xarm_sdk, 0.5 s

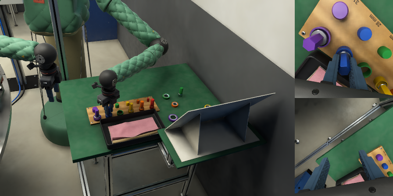R 776 136 1012, 0 0 -100, -99 12 0, 59. L 694 373 835, 0 -1 -100, -69 72 -1, 20. Base. Camera 1693 437 1771, -76 10 -64, 7 99 7
right.set_servo_cartesian([775.9, 136.0, 1011.6, -179.9, 0.2, -96.7])
right.set_gripper_position(458)
left.set_servo_cartesian([694.1, 373.1, 834.8, -179.6, -0.4, -136.4])
left.set_gripper_position(155)
base.move(0.0, 0.0, 0.0)

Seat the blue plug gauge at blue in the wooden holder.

right.set_servo_cartesian([775.6, 135.9, 1011.9, -179.9, 0.2, -96.7])
left.set_servo_cartesian([693.7, 372.7, 832.7, -179.7, -0.4, -136.4])
left.set_gripper_position(81)
